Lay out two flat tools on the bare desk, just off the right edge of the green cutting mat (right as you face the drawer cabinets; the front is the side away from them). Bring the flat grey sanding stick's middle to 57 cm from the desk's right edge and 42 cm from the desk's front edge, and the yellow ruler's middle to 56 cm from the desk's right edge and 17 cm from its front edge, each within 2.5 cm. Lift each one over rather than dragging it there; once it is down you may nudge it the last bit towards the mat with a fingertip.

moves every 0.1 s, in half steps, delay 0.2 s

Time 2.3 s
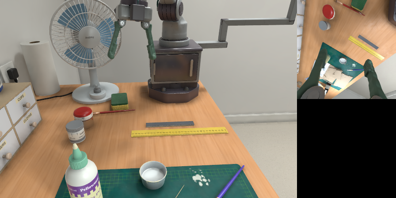C527 R486540387492598484595513529100

hold
R506510491498496500500
R512528476492488501500
R522548465489480502500
R531562456487472506489
R535568459488466510500
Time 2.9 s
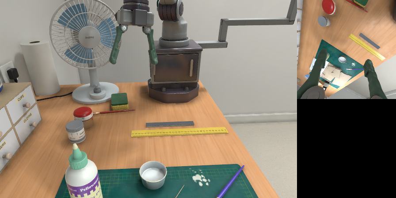C527 R488546383493597479592515536100

R537568470494466513489
R535560481499468516500
R532550491501472516500
R531542499505474517491
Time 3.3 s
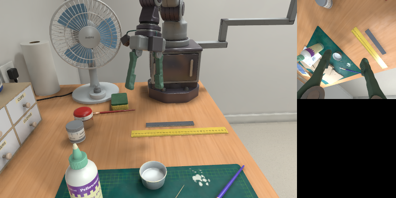C527 R495559377490596472581524554079

R531540507509472518500
R530540513511470518491
R531540519514470516500
R531536523514470516490
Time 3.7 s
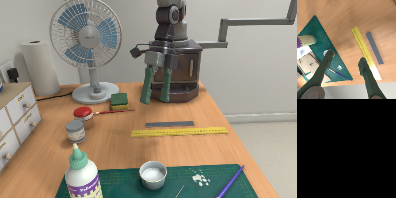C527 R502570378482595475561531573062

R528532527516470517500
R526530529517470517490
R525528530518472515500
R525526532518472515491
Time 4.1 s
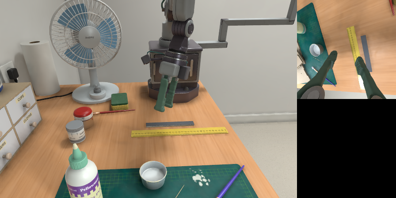C527 R507576382476595480542528586048

R525526532520470515500
R525528532520470513500
R525530530520472513500
R521534530522474512500
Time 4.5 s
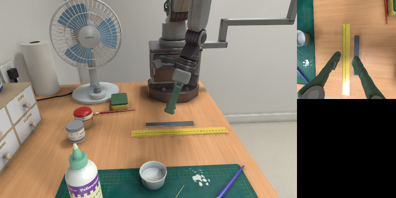C527 R513583390467594488516518597033

R514542525520478511500
R507548519519484509500
R498544512513490506500
R495534503
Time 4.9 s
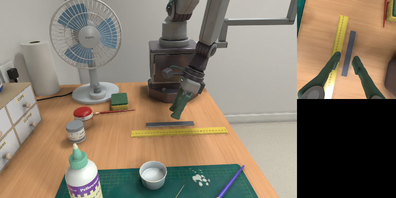C527 R517590395461592496500505600033

R496518499502500500500
hold
hold
hold
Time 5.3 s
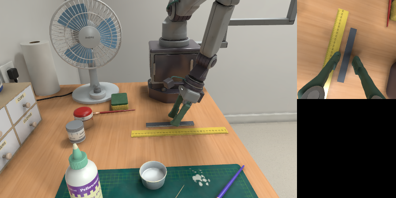C527 R516596396459591499497500600033

R502502502
R501506506
R501508508
R499510504
R500510500
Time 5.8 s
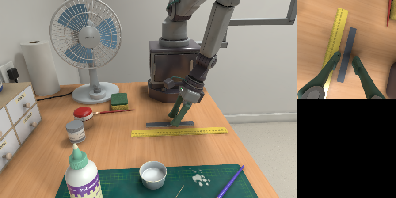C527 R516597397459591499497500600033

R500510500
R500510500
R500512500
R500500500
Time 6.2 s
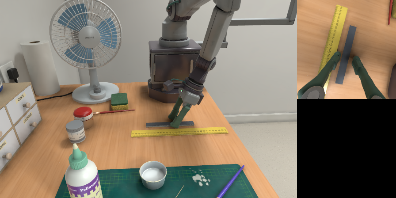C527 R516599397459591499497500600033

hold
hold
hold
hold
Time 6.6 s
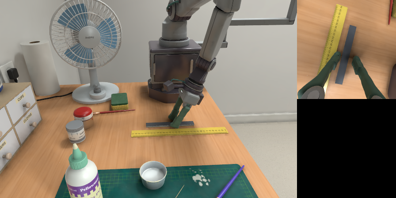C527 R516599397459591499497500600033

hold
hold
R498502498500500500480
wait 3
R500498500
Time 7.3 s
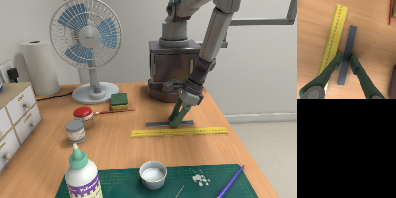C527 R516599397459591499497500600017

R500492500
R500484498500500500495
R500476490
R499472482
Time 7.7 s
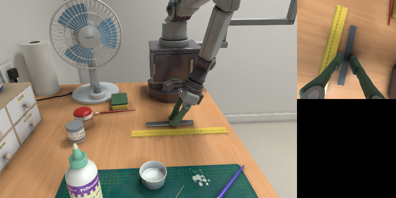C527 R516598397459591499497500600017

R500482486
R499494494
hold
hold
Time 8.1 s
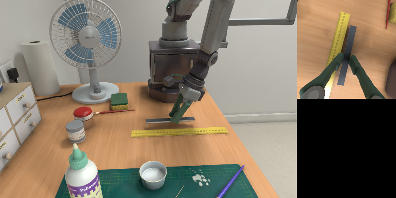C527 R516594394459591499497500600016

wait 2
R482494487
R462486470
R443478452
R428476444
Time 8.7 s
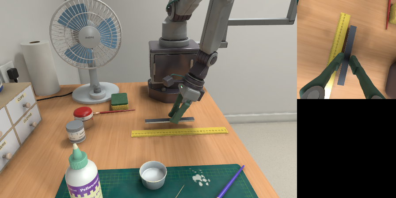C527 R514593393459591499497500600016

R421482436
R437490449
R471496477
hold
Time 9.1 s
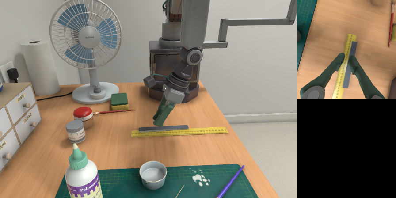C527 R498589380460592500498500600012

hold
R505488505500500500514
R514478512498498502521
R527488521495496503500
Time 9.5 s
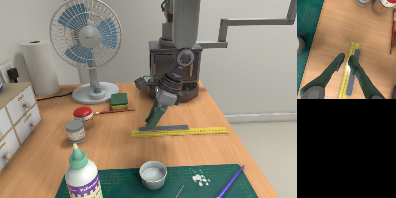C527 R496589379460592499497500600012

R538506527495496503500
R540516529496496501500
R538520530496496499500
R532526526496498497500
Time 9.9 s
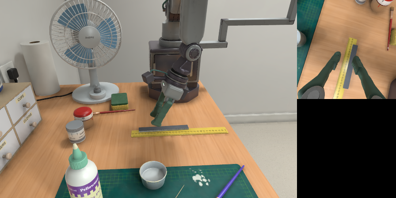C527 R501587383458591496495502600033

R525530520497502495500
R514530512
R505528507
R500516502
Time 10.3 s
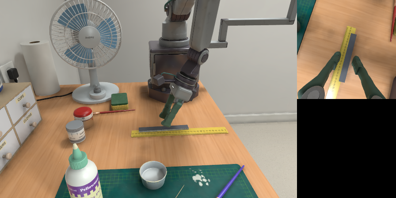C527 R509593389460591493494505600033

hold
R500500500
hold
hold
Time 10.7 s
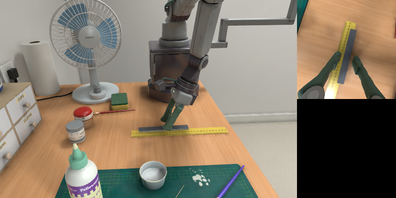C527 R509596389460591493494505600033

R500504500
R500508500
R500512500
R500512500
R500510498
R500510500
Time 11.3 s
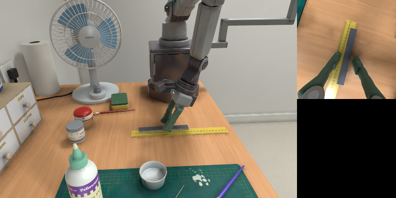C527 R509598389460591493494505600033

R500512500
R500500500
hold
hold
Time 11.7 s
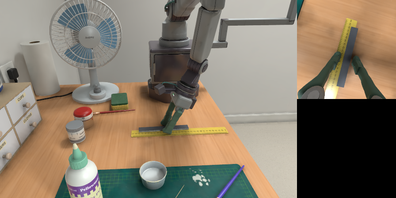C527 R509599389460591493494505600033

hold
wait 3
R500502500500500500480
hold
hold
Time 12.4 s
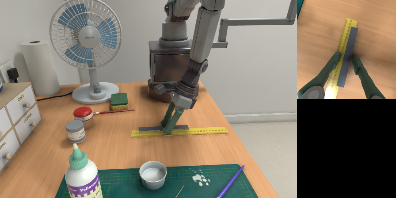C527 R509599389460591493494505600033

hold
R500498502
R500492502
R498486498
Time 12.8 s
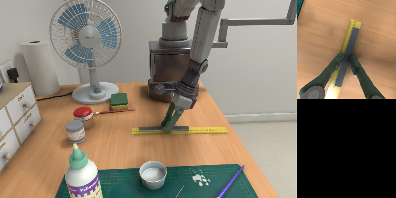C527 R509599389460591493494506600017

R498478488500500500495
R497472479
R497480483
hold
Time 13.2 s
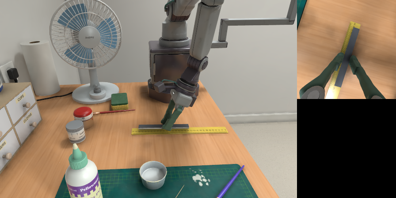C527 R509595388460591493494505600017

hold
hold
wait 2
R482492487502500500500
R460484473506502501500
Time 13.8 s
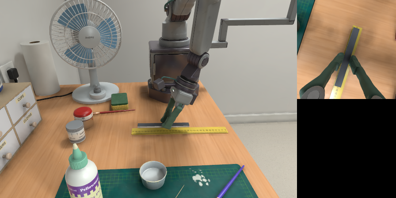C527 R508594386460591493494505600017

R442480460506504501500
R429480450506502503500
R420484442506502503500
R415492437
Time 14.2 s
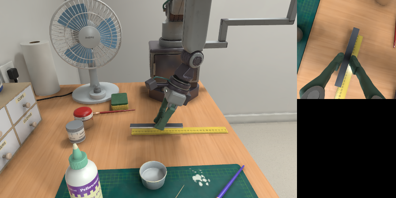C527 R499590380460591497496502600017

R413500437
R413506437
R417510440
R420512442
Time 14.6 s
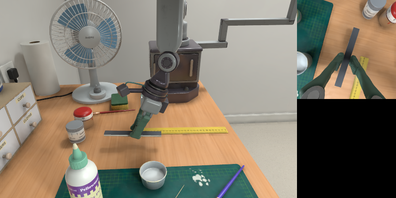C527 R481590367459591499498500600017

R435524453
R453536466
R473538479
R485532490500498502510
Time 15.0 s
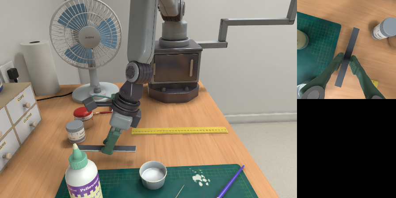C527 R466593356460591499498500600017

R494518497
hold
R502500502
hold
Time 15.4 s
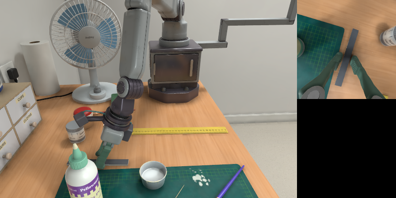C527 R462599354459591499497500600027

hold
R502478502498500500500
R507458505496500501503
R526454514493498503500
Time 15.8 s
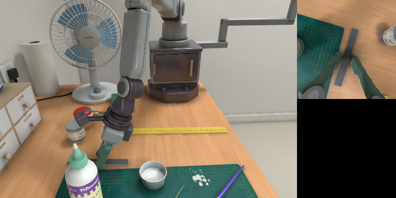C527 R463599354459591499497500600027

R546460526491496503500
R557476534494496499500
R561494536495496495500
R559502536495496493500
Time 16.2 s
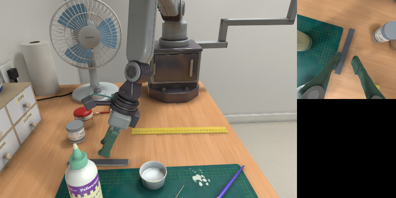C527 R468590357457590494495505600030

R559502536496498489500
R557500534494500485500
R557502534495500483500
R557502534497502483500
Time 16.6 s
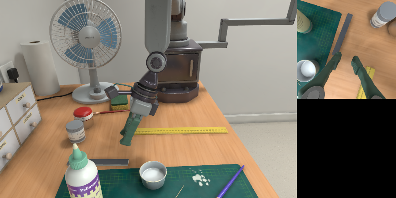C527 R482589365463592488492510599030

R557502534499504482500
R557502534499504480500
R557502536501504480500
R559502536503504480500
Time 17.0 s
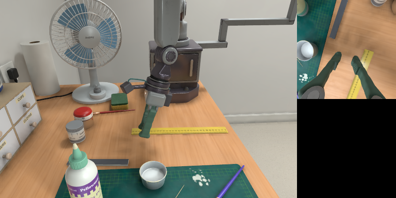C527 R493589372473595486495513599030

R561502536506504479500
R563504537509504479500
R561508536513502482500
R553520535514500486500
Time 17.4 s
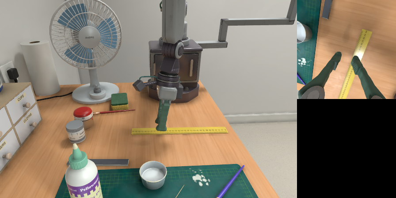C527 R506589379488599488499512599030

R544532527514500490500
R530534517509500493500
R516528511505500495500
R508516503
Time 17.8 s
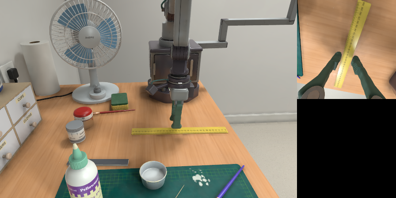C527 R518594386498600498501502600030

hold
R500500500
hold
R500500500
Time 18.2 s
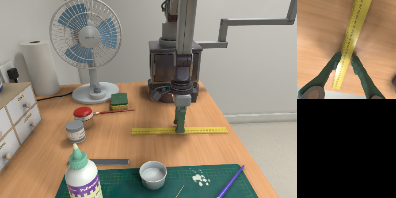C527 R520598388500600500501500600030

R500504500
R500506502
R500508502
R500508500
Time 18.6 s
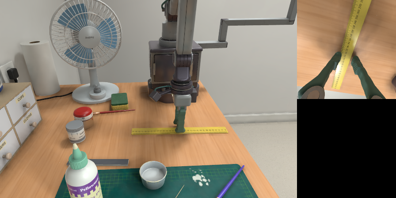C527 R520598388500600500501500600030

R500508500
R500508500
R500508500
R500500500
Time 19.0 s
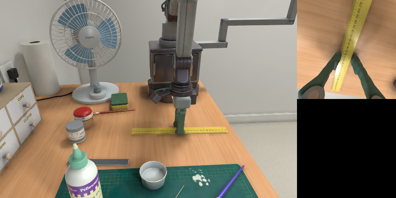C527 R520600388500600500501500600029

hold
hold
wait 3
R500506498
R501510496
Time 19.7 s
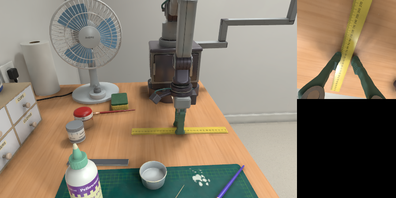C527 R520600388500600500501500600030

R501510494
R501510496502500500495
R501508496
hold
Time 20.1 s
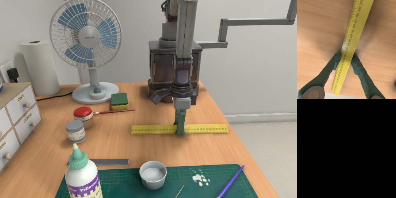C527 R520600387500600500501500600030

R500504498
hold
hold
hold
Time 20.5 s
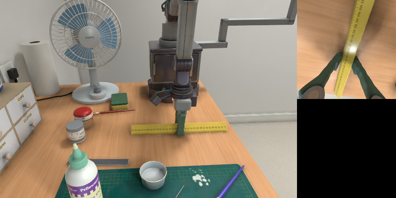C527 R520600387500600501501499600024

hold
R499502496500500500490
R499500494500500500490
R499498494500500500490
R501498496500500500494
R500498498
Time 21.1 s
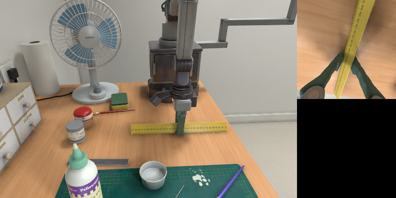C527 R520600386500600501501499600014

hold
hold
R500500500500500500492
hold
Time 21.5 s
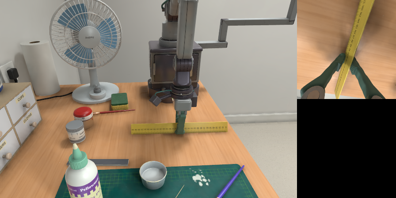C527 R520600386500600501501499600008

hold
hold
R500498500
R500490498
R501478496
